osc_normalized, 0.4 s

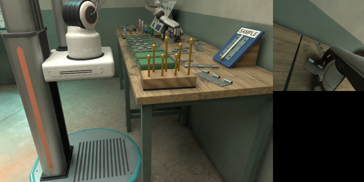R 646 490 818, 4 0 -100, 90 -43 3, 28, tips 23 32 155, 23 101 157, 9 62 105, -14 57 94, -30 55 85. Base. Camera 165 -906 1118, 13 89 -43, 99 -16 -2

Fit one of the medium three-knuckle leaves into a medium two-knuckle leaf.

[0.000, 0.000, -0.005, 0.000, 0.000, 0.000, 0.86, 0.000, 0.038, -0.009, 0.000, -0.028, 0.001, 0.000, 0.000, 0.000, 0.000, 0.000, 0.000, 0.000, 0.000, 0.000, 0.000, 0.000, 0.000]
